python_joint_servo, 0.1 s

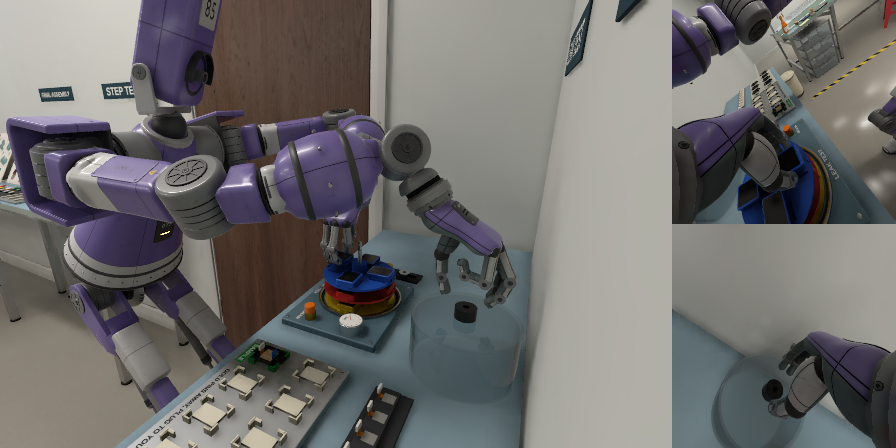R joints 117 2 -62 43 44 -73 37, 745 -19 932, 0 0 -100, 100 0 0, 47, tips 15 15 124, 24 78 125, 6 78 125, -10 40 66. L joints 136 48 -105 105 122 -53 -44, 479 79 902, 0 0 -100, 0 100 0, 33, tips 15 -21 124, 24 -70 125, 6 -70 125, -10 -42 56. Torso joints 328. Base. Camera 803 -518 1193, -46 83 -31, 88 48 -2
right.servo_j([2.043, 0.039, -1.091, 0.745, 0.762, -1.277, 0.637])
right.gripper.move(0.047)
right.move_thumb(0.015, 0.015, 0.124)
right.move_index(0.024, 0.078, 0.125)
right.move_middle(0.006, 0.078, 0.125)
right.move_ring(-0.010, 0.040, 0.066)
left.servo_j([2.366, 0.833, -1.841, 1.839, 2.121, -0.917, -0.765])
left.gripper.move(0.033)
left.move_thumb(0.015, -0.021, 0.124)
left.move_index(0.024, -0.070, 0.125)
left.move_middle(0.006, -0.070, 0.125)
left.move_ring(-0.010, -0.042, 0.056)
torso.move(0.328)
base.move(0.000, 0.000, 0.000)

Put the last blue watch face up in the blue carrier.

right.move_index(0.024, 0.077, 0.125)
left.servo_j([2.358, 0.830, -1.838, 1.834, 2.122, -0.920, -0.777])
left.gripper.move(0.018)
left.move_thumb(0.015, -0.036, 0.121)
left.move_index(0.023, -0.062, 0.123)
left.move_middle(0.005, -0.062, 0.123)
left.move_ring(-0.010, -0.043, 0.056)
